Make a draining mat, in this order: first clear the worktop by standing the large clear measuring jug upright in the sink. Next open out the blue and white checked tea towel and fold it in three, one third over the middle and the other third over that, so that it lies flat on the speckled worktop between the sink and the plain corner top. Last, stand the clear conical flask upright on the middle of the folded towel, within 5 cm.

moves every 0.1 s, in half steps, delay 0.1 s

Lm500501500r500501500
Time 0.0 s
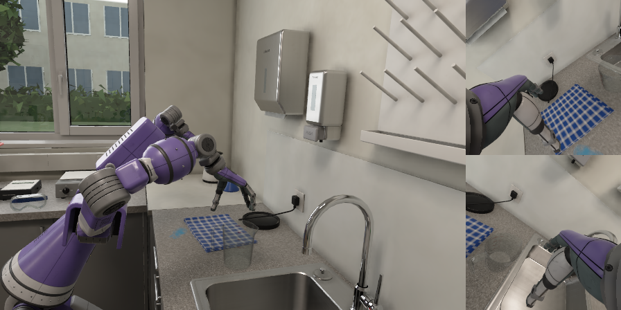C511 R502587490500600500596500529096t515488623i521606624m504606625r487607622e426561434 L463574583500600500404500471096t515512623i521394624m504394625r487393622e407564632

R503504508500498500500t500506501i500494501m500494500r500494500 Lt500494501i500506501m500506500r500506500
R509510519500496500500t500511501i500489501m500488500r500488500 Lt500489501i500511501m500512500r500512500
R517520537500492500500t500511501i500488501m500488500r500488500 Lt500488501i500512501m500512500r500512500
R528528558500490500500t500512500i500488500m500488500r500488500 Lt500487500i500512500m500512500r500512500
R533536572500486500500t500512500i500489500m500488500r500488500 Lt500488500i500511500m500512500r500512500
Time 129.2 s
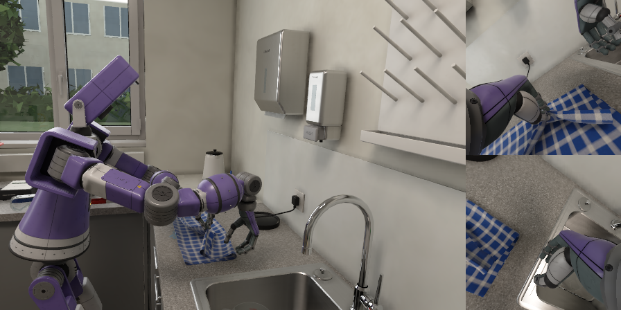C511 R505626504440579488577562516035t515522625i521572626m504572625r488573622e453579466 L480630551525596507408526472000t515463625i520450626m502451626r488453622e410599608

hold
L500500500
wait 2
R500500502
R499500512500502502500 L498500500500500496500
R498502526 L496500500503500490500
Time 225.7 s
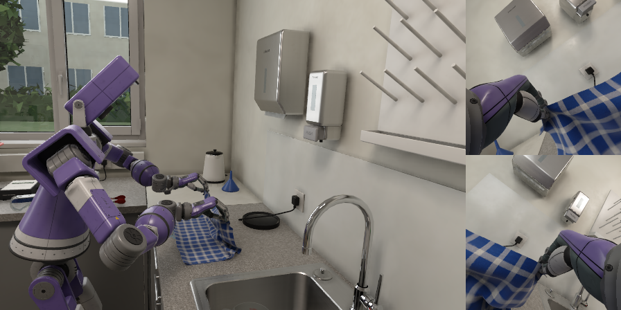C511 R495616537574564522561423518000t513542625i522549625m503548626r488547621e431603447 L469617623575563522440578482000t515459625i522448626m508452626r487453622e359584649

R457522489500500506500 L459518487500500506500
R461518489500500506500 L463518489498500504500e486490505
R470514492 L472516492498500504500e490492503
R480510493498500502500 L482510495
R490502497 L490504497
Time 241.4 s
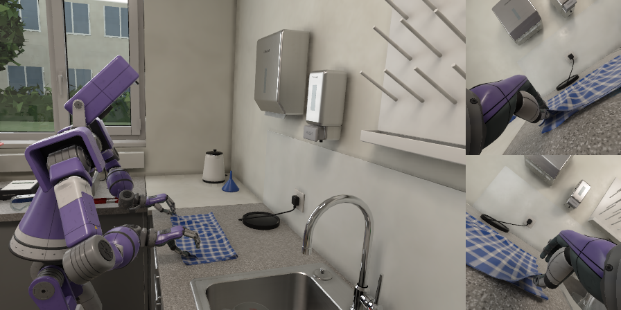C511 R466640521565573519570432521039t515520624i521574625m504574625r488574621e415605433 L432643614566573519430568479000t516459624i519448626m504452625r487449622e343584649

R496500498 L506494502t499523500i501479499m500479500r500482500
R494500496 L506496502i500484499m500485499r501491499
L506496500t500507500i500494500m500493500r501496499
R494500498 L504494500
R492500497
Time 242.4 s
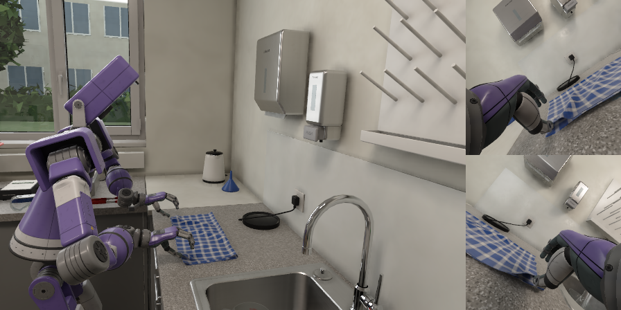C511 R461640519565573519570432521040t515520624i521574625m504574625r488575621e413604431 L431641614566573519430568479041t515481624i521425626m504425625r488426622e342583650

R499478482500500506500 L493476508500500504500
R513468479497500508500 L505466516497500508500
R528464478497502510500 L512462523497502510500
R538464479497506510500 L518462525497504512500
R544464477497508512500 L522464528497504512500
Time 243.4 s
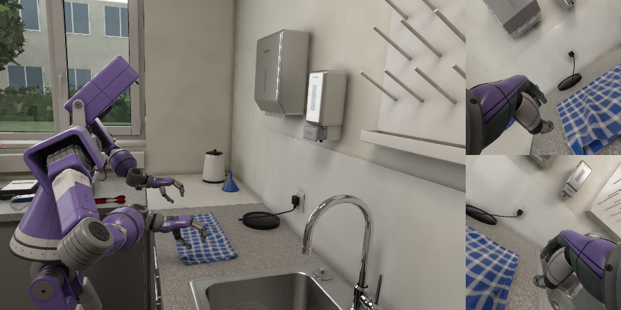C511 R473626508555583511581444517040t515520624i521574625m504574625r488575621e418590424 L436626624555583513420556480041t515481624i521425626m504425625r488426622e337565653

hold
hold
R517492483499502508500t500497500i500503500m500503500r500503500 L506494506497502508500t500502500i500498500m500498500r500497500
R535484462497502518500t500495500i500505500m500505500r500505500 L511486513497504518500t500505500i500495500m500495500r500495500
R552474443496504528500t500495500 L517474517496506528500
R561472434494506534500 L519470519496506534500
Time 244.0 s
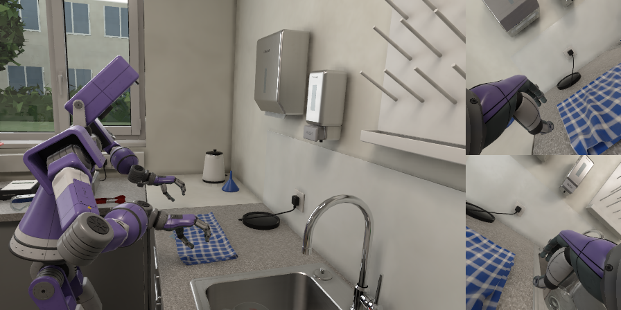C511 R476625505550586510585449516045t515517624i521577625m504577625r487578621e419584422 L437625625550586512416551481045t515483624i521423626m504423626r488423622e336563653

R565468430494506534500 L521466519494506534500
R565466428496506534500 L521468519494508534500
R563468430496506534500 L521468517494508534500
R563468428496506534500 L521470519494508536500
R563472428496506532500 L519472517492508534500
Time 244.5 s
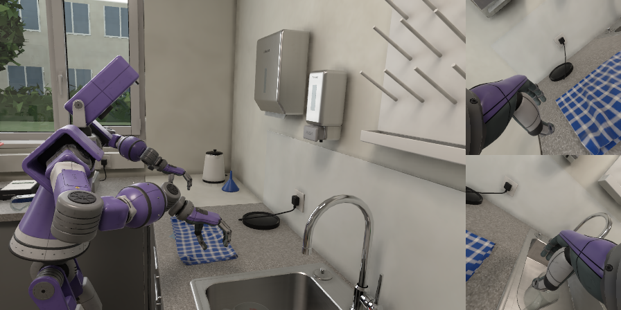C511 R491617487523597503596477514050t515514624i521579625m504579625r487580621e418569417 L441617630524597505404524484050t515486624i521421626m504420626r488421621e338560653

R563478426496510526500 L517476517494506528500
R559492424497516514500 L511486517497504518500
R554506420498520500500 L507496517497502510500
R552512415499524492500 L505498516
R554514414499526488500 L505500516500500502500
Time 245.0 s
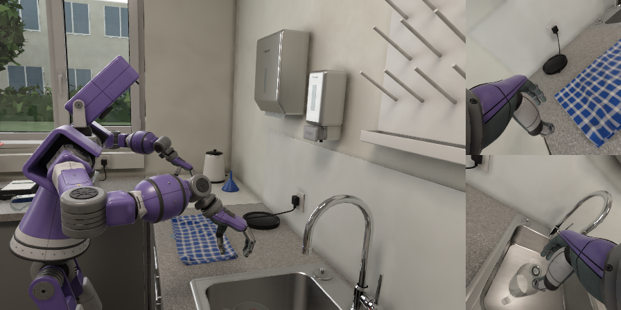C511 R507613467506600500600494503050t515514624i521579625m504579625r487580621e421567418 L444612634503600500401503488050t515486624i521421626m504420626r488421621e346564654

R556514412499526488500 L507500519502500502500
R554514416499524490500e506502504 L507500519500500504500
R547510429499522490500 L507500517
R536508444499518492500 L505500512
R520508467
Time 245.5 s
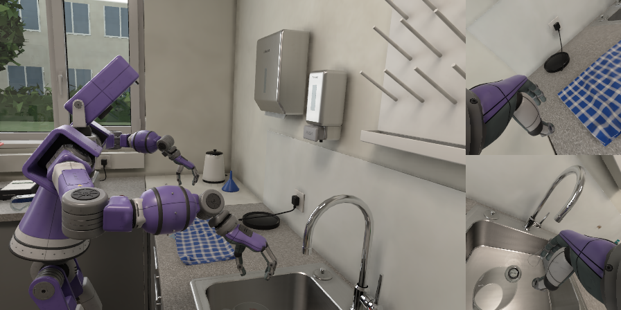C511 R521616445515599497597485481050t515514624i521579625m504579625r487580621e421568419 L446612639501600500401501488050t515486624i521421626m504420626r488421621e348564654

L500500502
R500500500500500498500
hold
hold
R500498500
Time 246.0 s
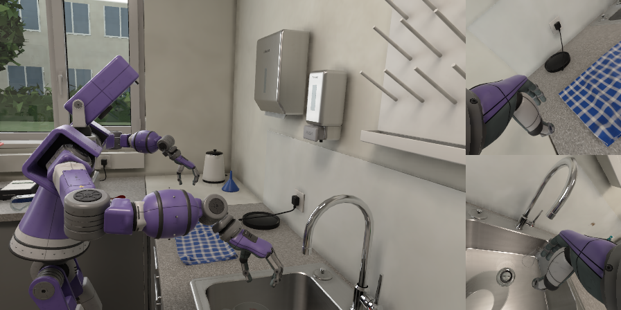C511 R523617441517599496596483477050t515514624i521579625m504579625r487580621e422569419 L446612640501600500401501488050t515486624i521421626m504420626r488421621e348565654

L500498500
R500496500e502502498 Le502496502
Re502504496
L500498500
Re500508494 Le502510504
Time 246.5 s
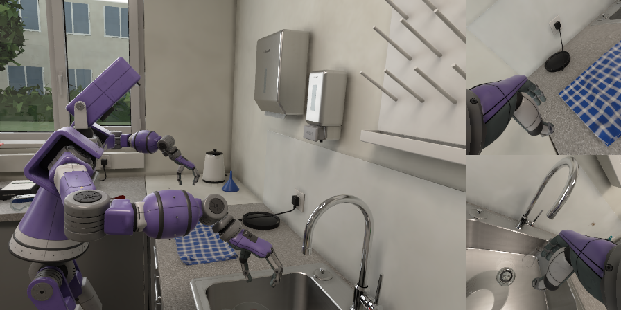C511 R523617441516599496596483477050t515514624i521579625m504579625r487580621e422569419 L446613640501600500401501488050t515486624i521421626m504420626r488421621e348564654

R502496500e502512494 Le502514504
Re504518494 Le504522504
Re500514494 Le502520504
Re502522494 Le504526504
R500496500e502524494 Le504528504
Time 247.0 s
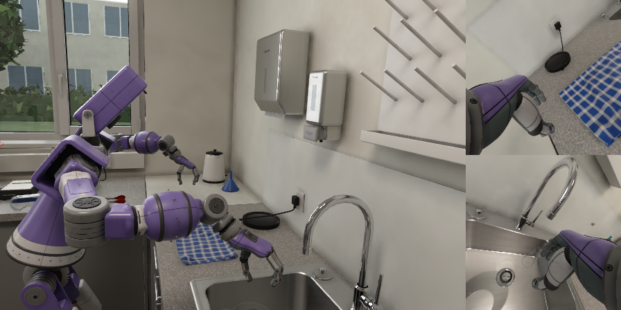C511 R523617441516599496596483477050t515514624i521579625m504579625r487580621e423573417 L446612640501600500401501488050t515486624i521421626m504420626r488421621e349568655

Re502526496 Le506532504
R500496500e502530496 Le506536504
Re504534498 Le508540503
Re504538498 Le512542503
Re506540500 Le514544503
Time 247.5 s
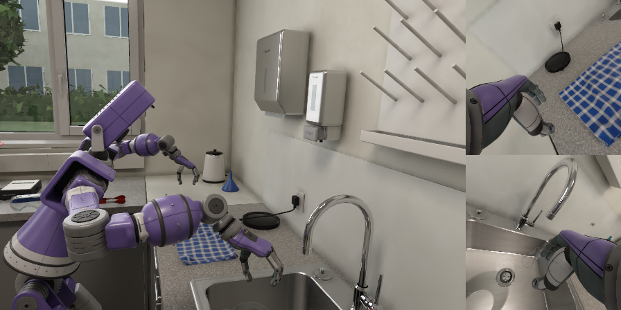C511 R523617441517599496596483477050t515514624i521579625m504579625r487580621e423580416 L446612640501600500401501488050t515486624i521421626m504420626r488421621e350577657

R500500500e506542500 Le516546503
Re508542503 L500500500e518548503
Re510542503 Le520548503
Re512544503 Le522548504
Re514544505 Le524546504
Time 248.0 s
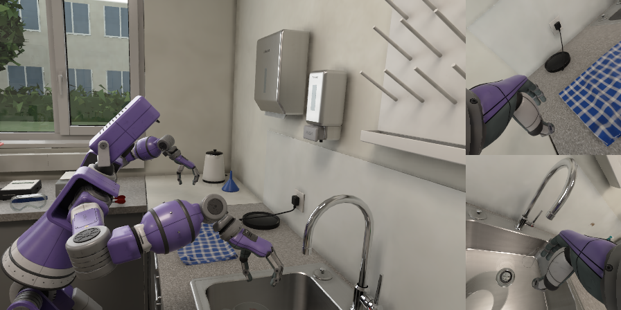C511 R523617441517599496596483477050t515514624i521579625m504579625r487580621e425591417 L446612640501600500401501488050t515486624i521421626m504420626r488421621e354589657

R500500500e514544505 Le526544504
R500502500e516544505 Le528546504
Re518544507 Le530544504
Re518544507 L500502500e530542504
Re518540507 Le528538504
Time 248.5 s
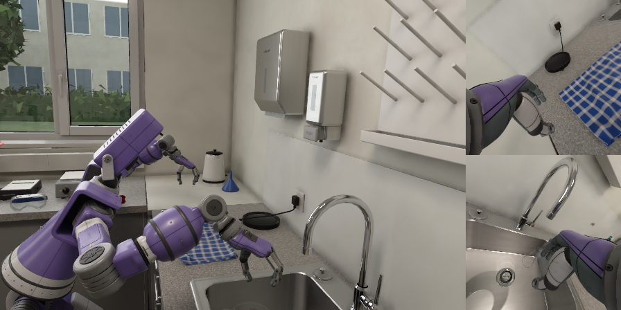C511 R523617441517599496596483477050t515514624i521579625m504579625r487580621e429602418 L446612640501600500401501488050t515486624i521421626m504420626r488421621e360601659

Re518536507 Le528534502
Re516530507 Le526528502
R500502500e516528507 L500502500e522524502
Re514524507 Le522522500
Re512520507 L500502500e518518501
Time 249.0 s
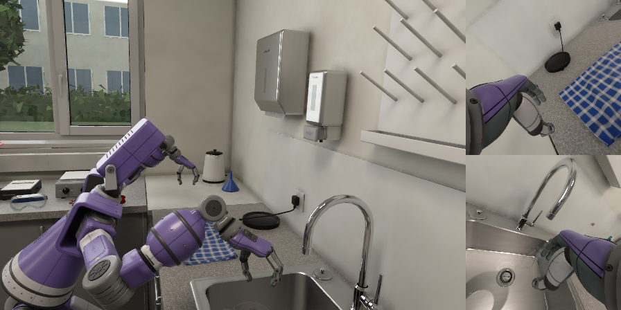C511 R523617441517599496596483477050t515514624i521579625m504579625r487580621e433611420 L446612640501600500401501488050t515486624i521421626m504420626r488421621e366609659

Re510516505 Le514514501
hold
R500502500e506510502 L500502500e508508501
hold
hold
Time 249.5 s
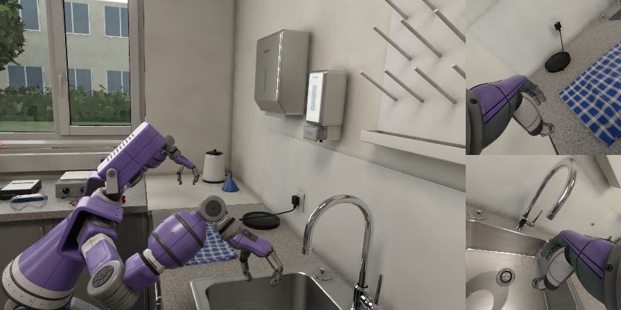C511 R523617441517599496596483477050t515514624i521579625m504579625r487580621e435615421 L446612640501600500401501488050t515486624i521421626m504420626r488421621e369613659

hold
hold
R512508495498502498500
R527514490498502496500
R545526483498502494500
R562534478497502492500
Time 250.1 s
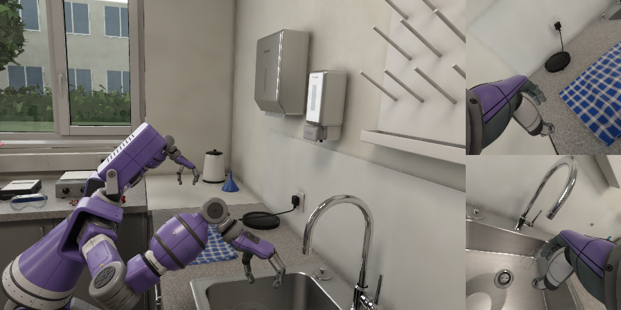C511 R526618440518598495595481476050t515514624i521579625m504579625r487580621e436616422 L446612640501600500401501488050t515486624i521421626m504420626r488421621e370613659

R574540473497504490500
R578540473497506488500
R580542471495506486500
R580542471495504486500
R582542470495504488500
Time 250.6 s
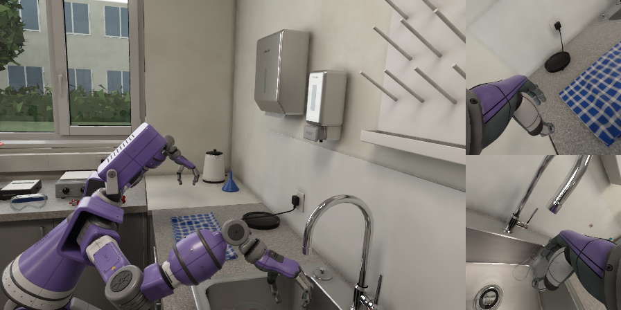C511 R544628433526596492593473474050t515514624i521579625m504579625r487580621e444621427 L446612640501600500401501488050t515486624i521421626m504420626r488421621e370613659

R582540470495506488500
R582542472495506486500
R578540471497506486500
R576542473497504488500
R572544477497504488500
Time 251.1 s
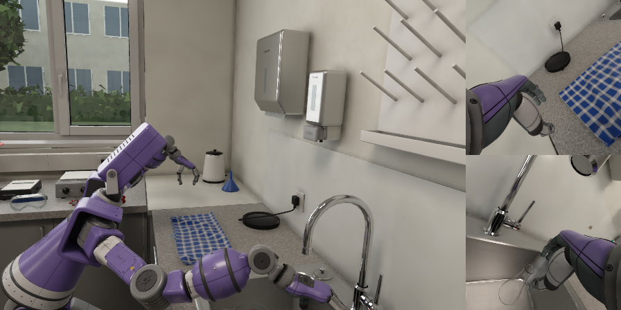C511 R565638426536593488588462471050t515514624i521579625m504579625r487580621e455626439 L446612640501600500401501488050t515486624i521421626m504420626r488421621e370613659

R557548486497504490500
R541548493496502494500
R524540498
R514528501
R506514500
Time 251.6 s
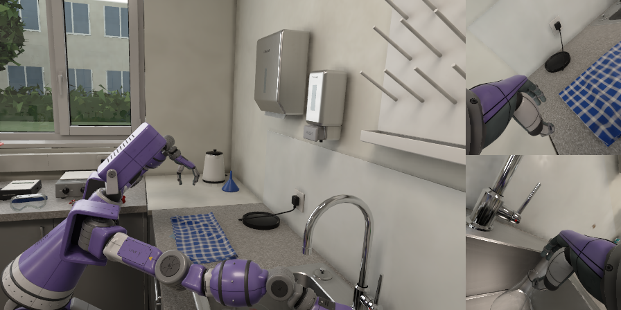C511 R578650422541590486585457470050t515514624i521579625m504579625r487580621e466622454 L446612640501600500401501488050t515486624i521421626m504420626r488421621e370613659

hold
hold
hold
R498502500t500497500i500504501m500503500r500503500
R498506502
R496514504t500497500i500502500r500503500
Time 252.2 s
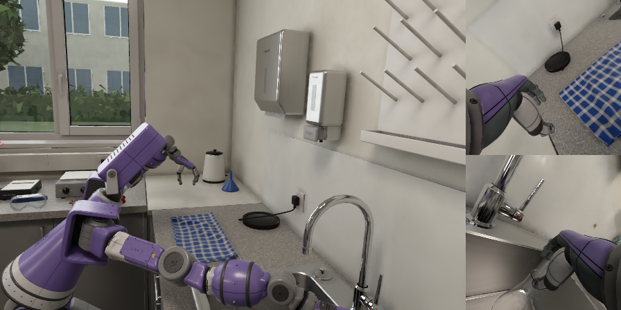C511 R579652422541590485585456470052t515514624i521580625m504580625r487581621e467621456 L446612640501600500401501488050t515486624i521421626m504420626r488421621e370613659

R498520504m500501500
R498530502
R500538500
R500540500
R502534500
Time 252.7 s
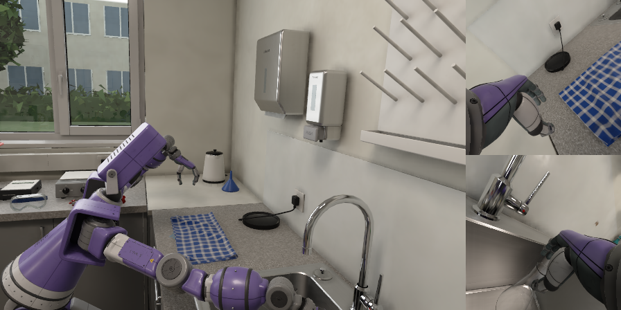C511 R578658423541590485585456470056t515511624i521582625m504582625r487583621e466626455 L446612640501600500401501488050t515486624i521421626m504420626r488421621e370613659

R500520500
R500506500
hold
hold
Rt500503500i500497500m500497500r500497500
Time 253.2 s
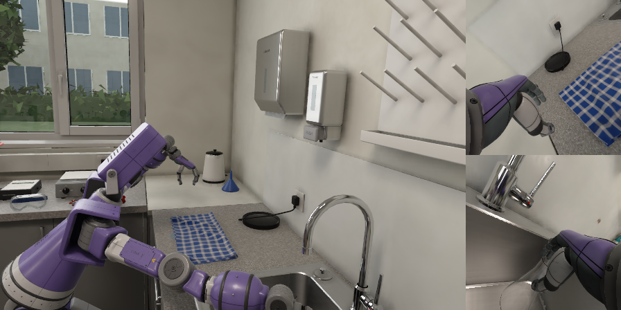C511 R579662423541590485585456470056t515511624i521582625m504582625r487583621e467626457 L446612640501600500401501488050t515486624i521421626m504420626r488421621e370613659

Rt500505500i500495500m500495500r500495500
Rt500505500i500495500m500495500r500495500
Rt500504500i500495500m500495500r500495500
Rt500504500i500495500m500495500r500495500
Rt500504500i500495500m500495500r500495500
Rt500504500i500495500m500495500r500495500
